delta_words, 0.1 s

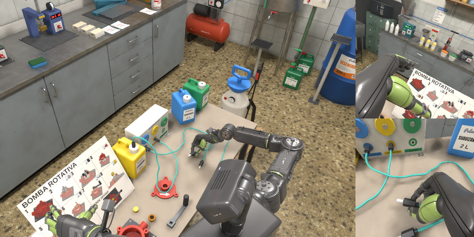R 133 1139 1021, -44 81 -38, -51 13 85, 4, tips 12 32 124, 16 59 125, 7 45 62, -11 43 56, -22 42 51. L -269 774 463, -25 52 82, 97 18 19, 96, tips 15 12 123, 21 -106 124, 4 -106 125, -13 -107 122, -28 -104 102. Base. Camera 1180, 3 66 75, 100 -4 0

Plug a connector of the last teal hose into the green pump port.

R right 14 down 6 near 14 tipaway 3 ccw 9 tipleft 1 close 4t503513496i502489496m500500500r500499500l501500500 L right 0 B500500500
